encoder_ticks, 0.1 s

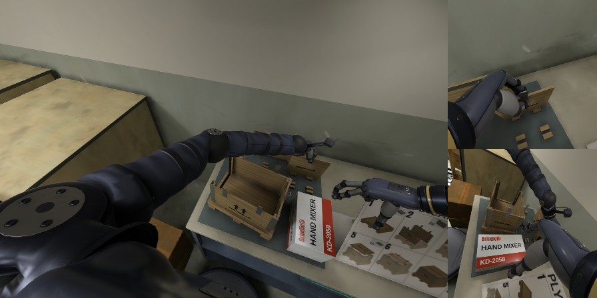R joints 69 64 -77 106 111 -55 -36, 467 -193 267, -13 14 -98, 36 93 9, 96, tips 15 -12 123, 24 101 126, 6 106 125, -10 40 67, -21 39 60. L joints 68 3 -90 47 43 -34 87, 715 -72 146, 9 -49 -87, -98 -18 0, 3, tips 15 -34 123, 23 -52 125, 6 -52 124, -10 -42 57, -22 -41 52. Torso joints 795. Base. Camera 118 39 734, 58 33 -74, 49 -87 0
2831,2772,1170,3250,3312,1420,1642,96,15,-12,123,24,101,126,6,106,125,-10,40,67,-21,39,60,2816,2078,1019,2583,2537,1661,3041,3,15,-34,123,23,-52,125,6,-52,124,-10,-42,57,-22,-41,52,795,0,0,2048

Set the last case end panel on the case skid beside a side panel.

2831,2772,1170,3251,3312,1420,1643,96,15,-11,123,24,105,125,6,106,125,-10,40,66,-22,39,59,2823,2085,1023,2600,2537,1647,3043,0,16,-45,120,22,-47,123,6,-47,122,-11,-43,56,-21,-41,52,795,0,0,2048
